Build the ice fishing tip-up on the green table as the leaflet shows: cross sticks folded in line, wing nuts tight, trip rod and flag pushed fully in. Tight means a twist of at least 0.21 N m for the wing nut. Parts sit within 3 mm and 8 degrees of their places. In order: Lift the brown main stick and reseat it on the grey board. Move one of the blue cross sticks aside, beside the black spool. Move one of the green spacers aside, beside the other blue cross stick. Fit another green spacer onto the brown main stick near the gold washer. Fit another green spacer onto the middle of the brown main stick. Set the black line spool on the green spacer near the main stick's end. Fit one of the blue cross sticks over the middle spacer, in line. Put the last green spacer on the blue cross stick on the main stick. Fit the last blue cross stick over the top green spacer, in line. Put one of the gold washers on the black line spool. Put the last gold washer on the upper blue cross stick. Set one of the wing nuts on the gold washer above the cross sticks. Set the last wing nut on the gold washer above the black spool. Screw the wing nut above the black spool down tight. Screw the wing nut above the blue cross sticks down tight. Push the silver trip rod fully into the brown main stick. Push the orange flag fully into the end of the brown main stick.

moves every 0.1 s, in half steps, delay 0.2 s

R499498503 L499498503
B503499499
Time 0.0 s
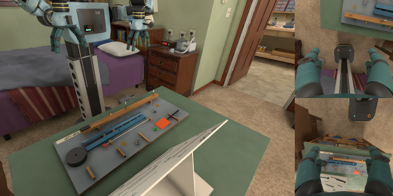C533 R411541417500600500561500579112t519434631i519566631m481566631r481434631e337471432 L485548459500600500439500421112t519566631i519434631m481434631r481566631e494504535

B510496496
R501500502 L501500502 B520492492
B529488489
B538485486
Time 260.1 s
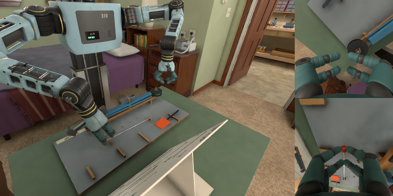C533 R459607347532595500432522570009t519488630i519513631m481506628r481494628e371532356 L522593434500600501400500498012t519514609i519486609m481485609r481515609e537506503

R494484517428486446500
R493490515432484445500
R495496515437484447500
R493500511453486456500
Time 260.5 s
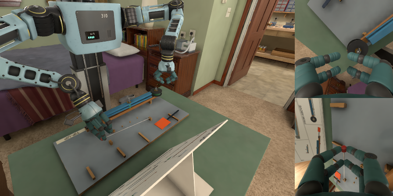C533 R458603348560572465443569544009t519488630i519513631m481506628r481494628e356533361 L522593434500600501400500498012t519514609i519486609m481485609r481515609e537506503

R492498507473492469500
R491492499494496479500
R488486492506500483500
R487480488513500482500
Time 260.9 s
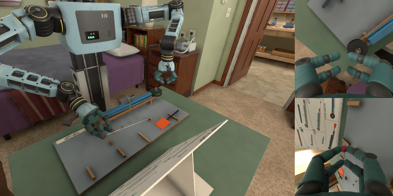C533 R458603350574551456456586526009t519488630i519513631m481506628r481494628e351537364 L522593434500600501400500498012t519514609i519486609m481485609r481515609e537506502

R484478487514500482500
R485480489515500484500
R486482490513500484500
R485474493510500488500
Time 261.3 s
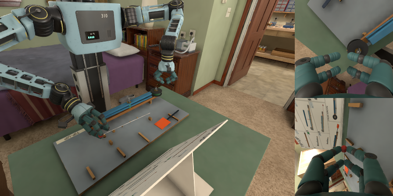C533 R456599348579546460464588532009t519488630i519513631m481506628r481494628e348535366 L522593434500600501400500498012t519514609i519486609m481485609r481515609e537506502

R482458498
R465444505
R438436511500500500500
R408444518499498503500
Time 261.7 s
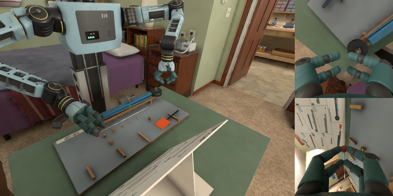C533 R453594347582544462470588537009t519488630i519513631m481506628r481494628e344531368 L522593434500600501400500498012t519514609i519486609m481485609r481515609e537506502

R388462521497498503500
R380484522497498503500e434420570
R376508523497498503500e445434570
R380528522497500503500
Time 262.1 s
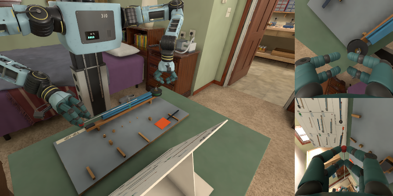C533 R439586349581544462469588536009t519488630i519513631m481506628r481494628e334518374 L522593434500600501400500498012t519514609i519486609m481485609r481515609e537506502

R386552522
R400572519499500503500
R416592517499498503500
R439596514
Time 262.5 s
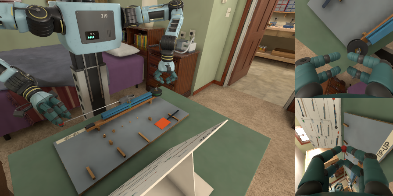C533 R419591352580545461467588534009t519488630i519513631m481506628r481494628e326509384 L522593434500600501400500498012t519514609i519486609m481485609r481515609e537506502

R461590510
R479568508
R491540505
hold
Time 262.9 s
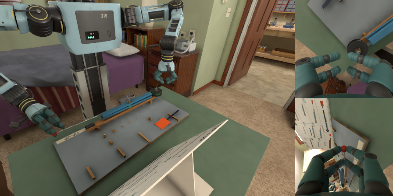C533 R410606354581545462467588534009t519488630i519513631m481506628r481494628e328513381 L522593434500600501400500498012t519514609i519486609m481485609r481515609e537506502

hold
hold
hold
hold
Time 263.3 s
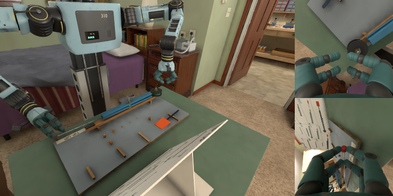C533 R409610354580546462466588534009t519488630i519513631m481506628r481494628e330517379 L522593434500600501400500498012t519514609i519486609m481485609r481515609e537506502

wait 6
R508500499501500497500
R516500496504502494500
R516500496
R511500500
R505500502
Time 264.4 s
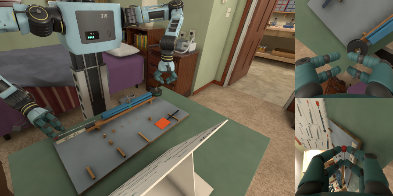C533 R410610354581545462467588534009t519488630i519513631m481506628r481494628e330517378 L522593434500600501400500498012t519514609i519486609m481485609r481515609e537506502

hold
hold
hold
R501498504
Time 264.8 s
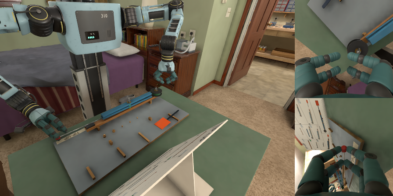C533 R411610354581544462469588536009t519488630i519513631m481506628r481494628e331518378 L522593434500600501400500498012t519514609i519486609m481485609r481515609e537506502

hold
R503498507
R505498509
R509498512
R511498513
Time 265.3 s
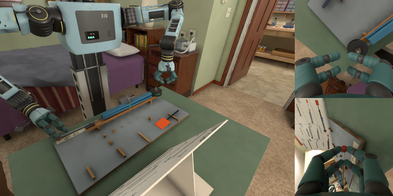C533 R412610354581544462469588536009t519488630i519513631m481506628r481494628e331518377 L522593434500600501400500498012t519514609i519486609m481485609r481515609e537506502

hold
hold
R501500504
hold
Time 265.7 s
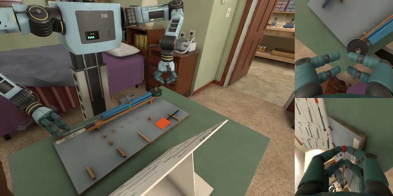C533 R413610356581544462469588536009t519488630i519513631m481506628r481494628e331519377 L522593434500600501400500498012t519514609i519486609m481485609r481515609e537506502

hold
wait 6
R511498513
R524498525
R543498539
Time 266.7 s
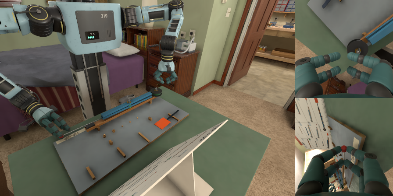C533 R414610356581544462469588536009t519488630i519513631m481506628r481494628e331519377 L522593434500600501400500498012t519514609i519486609m481485609r481515609e537506502

R556498552
R566500561
R572500567500498500500
R574502570502498499500
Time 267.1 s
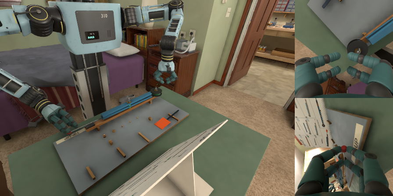C533 R421610362581544462469588536009t519488630i519513631m481506628r481494628e333522375 L522593434500600501400500498012t519514609i519486609m481485609r481515609e537506502

R573502569
R566502563502498499500
R559500555
R547500544
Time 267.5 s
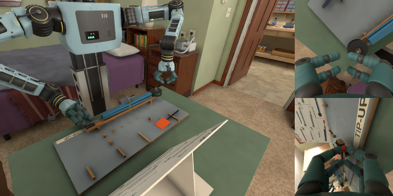C533 R433611373581544463469588536009t519488630i519513631m481506628r481494628e339530371 L522593434500600501400500498012t519514609i519486609m481485609r481515609e537506502

R534500532e531528486
R518500519
R508500510500498500500
hold
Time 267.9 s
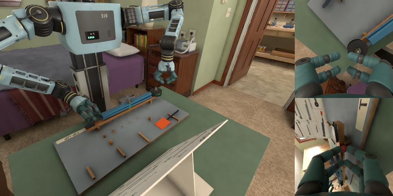C533 R441611380582544463469588536009t519488630i519513630m481506628r481494628e345538369 L522593434500600501400500498012t519514609i519486609m481485609r481515609e537506502

hold
hold
Rt500507498i500487495
hold
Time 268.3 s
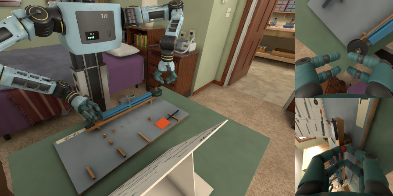C533 R441611380582544464468588536009t519488630i519513630m481506628r481494628e346539368 L522593434500600501400500498012t519514609i519486609m481485609r481515609e537506502

hold
hold
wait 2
R501498502
R503498503
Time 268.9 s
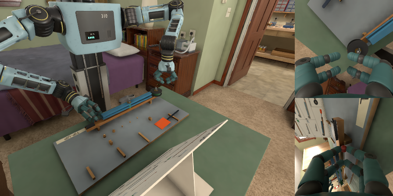C533 R441611380582544464468588536009t519488631i519512631m481506628r481494628e346539368 L522593434500600501400500498012t519514609i519486609m481485609r481515609e537506502

R506498504
R507498506
R505500509
R505500509
R506500511
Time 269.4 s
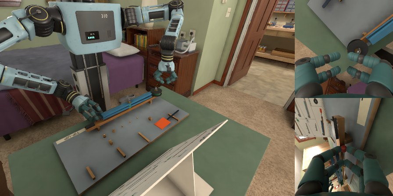C533 R442611381582544464468588536009t519488631i519512631m481506628r481494628e347539368 L522593434500600501400500498012t519514609i519486609m481485609r481515609e537506502

R508498510
hold
hold
hold
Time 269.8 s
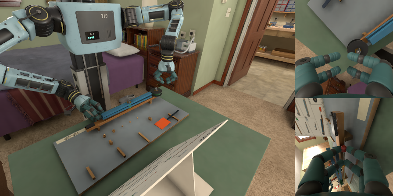C533 R443611382582544464468588536009t519488631i519512631m481506628r481494628e348540368 L522593434500600501400500498012t519514609i519486609m481485609r481515609e537506502

hold
hold
hold
hold
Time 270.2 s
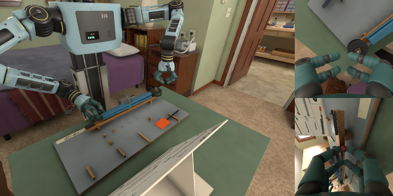C533 R444611382582544464468588536009t519488631i519512631m481506628r481494628e348541368 L522593434500600501400500498012t519514609i519486609m481485609r481515609e537506502

hold
hold
hold
hold
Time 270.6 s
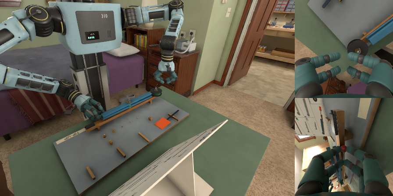C533 R444611382582544464468588536009t519488631i519512631m481506628r481494628e348541368 L522593434500600501400500498012t519514609i519486609m481485609r481515609e537506502

Rt500504498i500493497m500497499r500503499
Rt500501500i500499500m500499500r500501500
Rt500498500i500502500m500502500r500498500
Rt500497500i500502500m500503500r500497500
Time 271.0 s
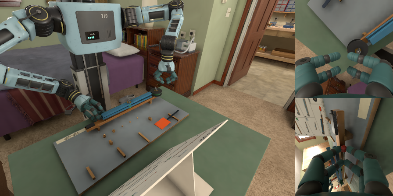C533 R444611382582544464468588536009t519487631i519513631m481506628r481493628e348541368 L522593434500600501400500498012t519514609i519486609m481485609r481515609e537506502

Rt500498500m500502500r500498500
hold
R496498501
R490496502
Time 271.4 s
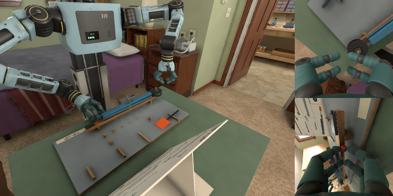C533 R444611382582544464468588536014t519485631i519515631m481509628r481491628e348541368 L522593434500600501400500498012t519514609i519486609m481485609r481515609e537506502

R478494498m500502501r500498501
R467494491i500501500m500505502r500496502
R466496489m500506502r500495502
R476498492r500495502
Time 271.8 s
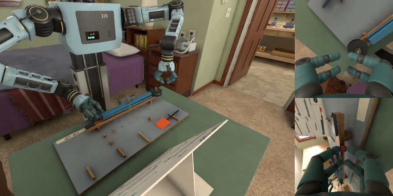C533 R442610382582544464468588536014t519485631i519515631m481510629r481490629e347540368 L522593434500600501400500498012t519514609i519486609m481485609r481515609e537506502

R488500496t500499500m500503501
Rm500502501
Rr500498500
hold
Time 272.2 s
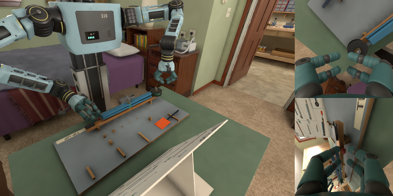C533 R438610381582544464468588536016t519484631i519516631m481515630r481485631e343536369 L522593434500600501400500498012t519514609i519486609m481485609r481515609e537506502

Rt500505500i500496500m500496500r500504500
Rm500495500
Rt500505500i500496500m500495500
Rt500505500i500496500m500495500r500504500
Rt500505500i500496500m500495500r500504500
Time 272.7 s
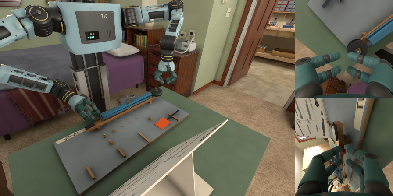C533 R438610381582544464468588536009t519488631i519513631m481512631r481488631e343536369 L522593434500600501400500498012t519514609i519486609m481485609r481515609e537506502

Rt500505500i500496500m500495500r500504500
Rt500505500i500496500m500495500r500505500
R500506500498500501500t500503500i500496500r500505500
R502512499496502500500t500502499i500497499m500497499r500503499
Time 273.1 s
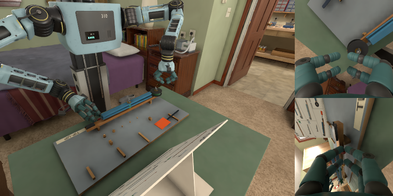C533 R438610381582544464468588536000t519494631i519509631m481507631r481492631e343536369 L522593434500600501400500498012t519514609i519486609m481485609r481515609e537506502

R506516500t500506497i500492496m500491496r500508496
R512512504497500499500t500505498i500494497m500493497r500506497
R520508514500498500500
R526502524502496499500
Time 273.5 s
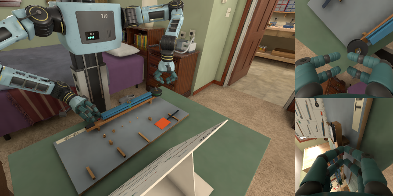C533 R439612380582544462469589534000t519495631i519507631m481506631r481493631e345538369 L522593434500600501400500498012t519514609i519486609m481485609r481515609e537506502

R532500533502496499500
R535498536502496499500i500494498
R538498537502496499500t500503498i500495498r500505498
R538498539501494497500m500495497
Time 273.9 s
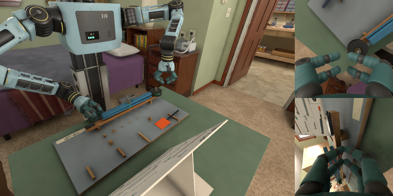C533 R443613384583543464468588534000t519496631i519508631m481506631r481493631e348542368 L522593434500600501400500498012t519514609i519486609m481485609r481515609e537506502

R538498537501494497500r500504498
R534500534501494497500
R526500529t500503499m500495498
R518500519
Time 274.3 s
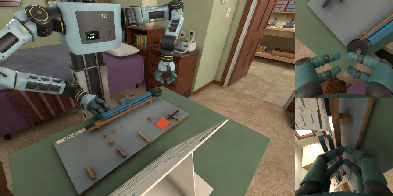C533 R450612390584543467468589534000t519495631i519508631m481506631r481493631e353547368 L522593434500600501400500498012t519514609i519486609m481485609r481515609e537506502

R509498512i500496498
Rt500503499
hold
Rt500502499r500504498
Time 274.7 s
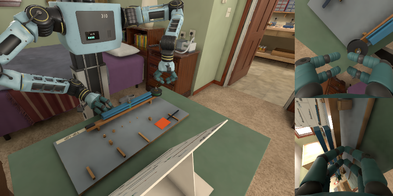C533 R453612393585543468468588534000t519495631i519508631m481506631r481493631e356550368 L522593434500600501400500498012t519514609i519486609m481485609r481515609e537506502

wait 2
R492500497m500496498
R482500486r500504498e490482495
R456496468498504501500
R433492448499508503500
R412490433497510503500
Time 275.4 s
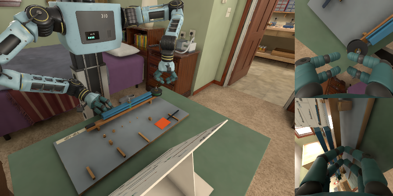C533 R452612392585543468468588534000t519495631i519508631m481506631r481493631e355549368 L522593434500600501400500498012t519514609i519486609m481485609r481515609e537506502

R403488419495512504500
R398488410495510504500r500503498
R401484403i500497498
R420476396505504507500
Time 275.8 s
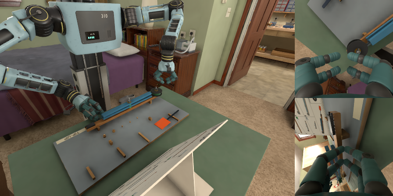C533 R439611382582544464468588535000t519495631i519508631m481506631r481493631e345539369 L522593434500600501400500498012t519514609i519486609m481485609r481515609e537506502

R444470393511504513500
R482468406517506521500t500502499
R511468427521508526500
R533468447523506528500
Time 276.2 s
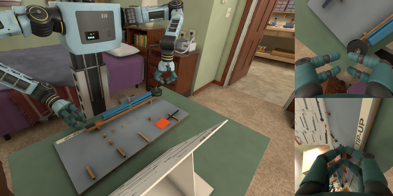C533 R425608365579547462466587537000t519495631i519508630m481505631r481492630e334523374 L522593434500600501400500498012t519514609i519486609m481485609r481515609e537506502

R542470458526506529500
R547474467527506531500
R548480473527506532500
R547486478528504534500
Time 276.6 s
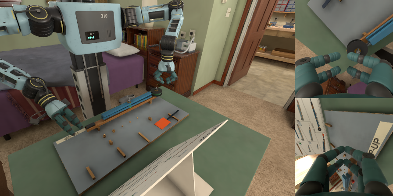C533 R428604353569564465455575548000t519495631i519508630m481505631r481492630e332519376 L522593434500600501400500498012t519514609i519486609m481485609r481515609e537506502

R554490478532504539500
R577492473540506553500
R591490476543506558500e642570423
R573488489534504545500e621550441
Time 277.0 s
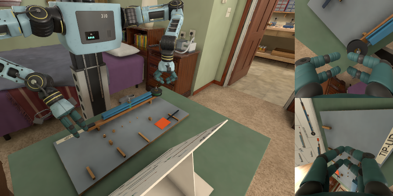C533 R436601348554580474445557561000t519495631i519508630m481505631r481492630e338523370 L522593434500600501400500498012t519514609i519486609m481485609r481515609e537506502

R540490500
R510494505506500511500
Rm500497498
hold
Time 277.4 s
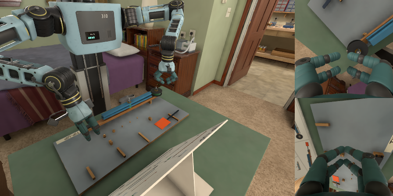C533 R448601345530595491435527571000t519495631i519508630m481505631r481492630e357532360 L523593434500600501400500498012t519514609i519486609m481485609r481515609e537506503

R500500500
Rt500496501i500501501m500502501r500498501
Rt500480505i500517505m500520506r500483505
Rt500460506i500536507m500540506r500457506
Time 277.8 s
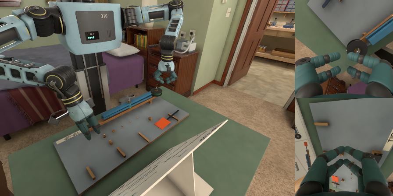C533 R447600345529595491435527571000t519495631i519508630m481506630r481492630e357532360 L522592434500600500400500498012t519514609i519486609m481485609r481515609e537506503

Rt500446500i500545503m500549503r500452503
Ri500544496m500538498r500461497
Rt500476494i500530494m500530494r500473494
Rm500517495
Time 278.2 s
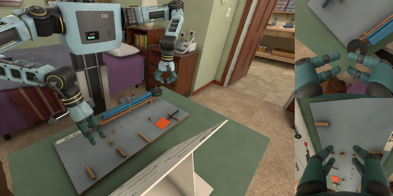C533 R448600345529595491435527571064t519457637i519537637m481538637r481460637e357532360 L522593434500600501400500498012t519514609i519486609m481485609r481515609e537506503

hold
Rt500501499i500500499m500501498r500499499
R512494508t500512499i500489499m500489499r500511499
R530488517501500504500t500512500i500488500r500512500
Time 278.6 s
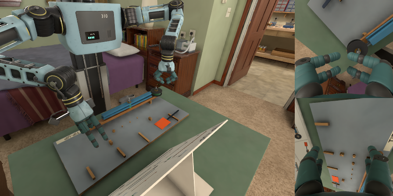C533 R448600345529595491435527571112t519434631i519566632m481566632r481434632e357532360 L522593434500600501400500498012t519514609i519486609m481485609r481515609e537506503

R560488529505500507500t500511500i500489500m500489500r500511500
R587492538506500511500t500512500i500489500m500489500r500511500
R608498547507498512500t500512497i500489500m500489500r500511500
R618502552508498514500t500511491i500489495m500489496r500510496
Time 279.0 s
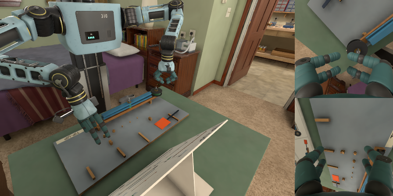C533 R452599347528596492434525571093t519446631i519555632m481555631r481445632e361534359 L522592434500600501400500498012t519514609i519486609m481485609r481515609e537506503

R621506555508498514500t500516483i500490489m500490490r500510490
R619510555508498514500t500515484i500484483m500485484r500514484
R619512555508498514500t500512488i500486484m500486484r500515484
R619516553507498512500t500509493i500488488m500488487r500512487
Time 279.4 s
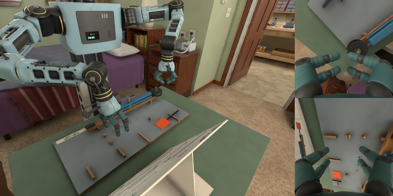C533 R470600355520598497432516571063t519462623i519542628m481542628r481457628e383539357 L522593434500600501400500498012t519514609i519486609m481485609r481515609e537506503

R617520554507498512500t500508496i500491492m500492491r500509491
R616522552507498512500t500509498i500492496m500492495r500508495
R601526545506498511500t500506499i500491497m500491497r500509497
R580526536503500507500t500502499i500498499m500497499r500502499
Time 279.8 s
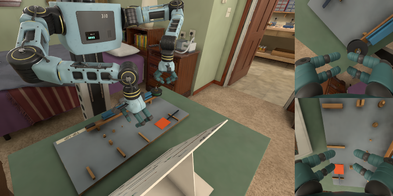C533 R490603363511599502430506571033t519477610i519526612m481527612r481473612e407542363 L523593434500600501400500498012t519514609i519486609m481485609r481515609e537506503

R549522522501500504500t500501500i500499499m500499499r500501499
Rt500503499i500495498m500496498r500505498
Rt500507496i500488493m500489493r500512493
R498500501t500500501i500499500m500499500r500501500
